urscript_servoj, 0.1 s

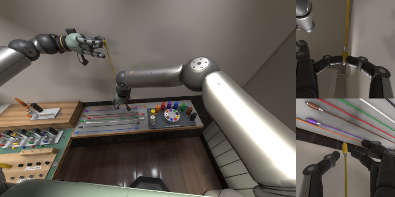R joints 101 -14 -114 70 -49 -3 48, 590 230 981, 36 30 -88, -64 76 -1, 23, tips 0 -21 145, 23 41 147, 0 19 146, -23 41 147. L joints 87 71 -73 92 -14 59 -2, 597 237 1364, 18 -98 0, 98 18 0, 5, tips 0 10 130, 23 -85 142, 0 -13 131, -23 -78 145. Torso joints 786. Base. Camera 136 10 1513, 69 6 -72, 8 -100 0
servoj([1.7550, -0.2510, -1.9862, 1.2282, -0.8605, -0.0498, 0.8460]) # right
rq_move(209) # right
set_thumb([0.000, -0.021, 0.145]) # right
set_index([0.023, 0.041, 0.147]) # right
set_middle([0.000, 0.019, 0.146]) # right
set_ring([-0.023, 0.041, 0.147]) # right
servoj([1.5116, 1.2443, -1.2790, 1.6014, -0.2507, 1.0366, -0.0262]) # left
rq_move(244) # left
set_thumb([0.000, 0.010, 0.130]) # left
set_index([0.023, -0.085, 0.142]) # left
set_middle([0.000, -0.013, 0.131]) # left
set_ring([-0.023, -0.078, 0.145]) # left
set_torso([0.786])
set_base([0.000, 0.000, 0.0000])

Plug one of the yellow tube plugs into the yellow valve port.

servoj([1.7546, -0.2565, -1.9892, 1.2151, -0.8614, -0.0408, 0.8363]) # right
set_thumb([0.000, -0.022, 0.145]) # right
rq_move(255) # left
set_thumb([0.000, 0.001, 0.123]) # left
set_index([0.023, -0.088, 0.141]) # left
set_middle([0.000, 0.001, 0.123]) # left
set_base([0.000, 0.000, -0.0004])
